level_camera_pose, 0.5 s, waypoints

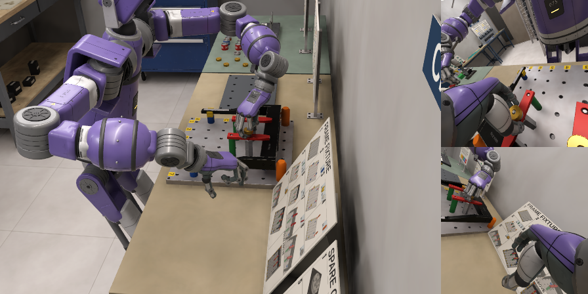R -27 760 969, 15 98 8, 88 -17 45, 62, tips 15 8 124, 23 85 125, 6 85 126, -10 41 66. L 45 818 1325, 1 100 1, 72 -1 70, 35, tips 15 -22 125, 23 -71 125, 7 -72 125, -10 -41 65. Base. Camera 924, -3 55 83, 100 6 0
R493690492515598508588483545062t500500500i500500500m500500500r500500500 L511705581501600501572499570035t500500500i500500500m500500500r500500500 B500500500

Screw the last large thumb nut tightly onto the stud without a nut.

L511704581500600500498500600035i500499500
